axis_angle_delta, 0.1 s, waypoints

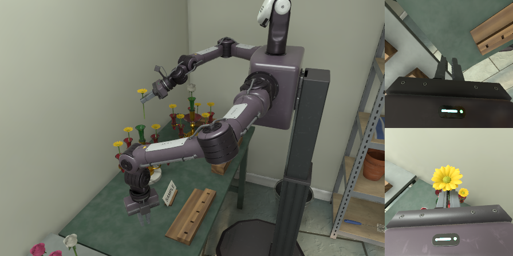R 630 86 432, 71 50 -50, 58 -82 0, 5. L 376 541 190, 0 0 -100, -66 -75 0, 12. Base. Camera -72 1105 984, 35 -79 -51, -92 -39 -3

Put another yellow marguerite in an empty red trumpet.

right position: -3.1 7.0 -1.0; rotation: 0.76 0.51 -0.41 0.2; gripper: 0.7
left position: 0.0 0.0 0.0
base: 0.0 0.0 0.0
